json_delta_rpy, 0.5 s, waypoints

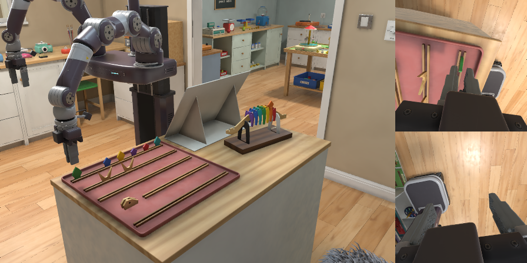R 323 -433 197, 0 0 -100, 0 -100 0, 94. L 558 285 91, -1 0 -100, -11 -99 0, 14. Base. Camera 1179 1270 650, -74 -54 -39, -59 81 0

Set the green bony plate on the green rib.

{"right": {"position": {"x": -0.4, "y": 0.2, "z": 0.2}}, "left": {"position": {"x": 0.4, "y": -1.0, "z": -37.3}, "rotation": {"roll": -0.1, "pitch": -0.5, "yaw": -0.3}}}
